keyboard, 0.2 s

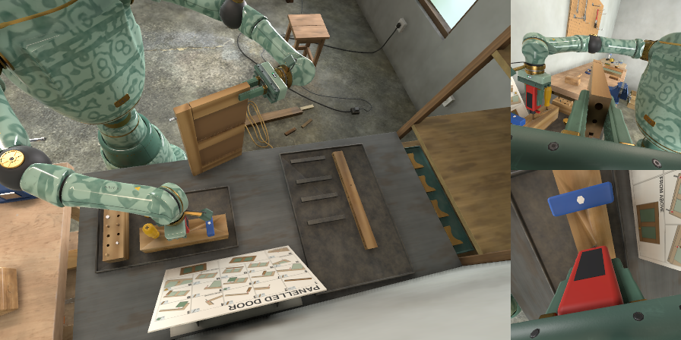R -134 791 186, 0 100 1, 20 1 -98, 42. L 22 581 510, -87 -1 -49, -49 0 87, 19. Base. Camera 961, 10 90 43, 99 -11 0

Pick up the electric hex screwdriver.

R> d1 r28 x10 L> x19
